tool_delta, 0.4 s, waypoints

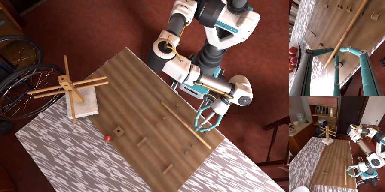R 266 1025 232, -45 79 -42, 57 62 55, 25, tips 0 -19 200, 16 10 199, -16 9 199. Base. Camera 1083, 0 93 37, 100 0 0

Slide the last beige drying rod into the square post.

R502504531500499500499t500499500i500500500m501500500 B500500500
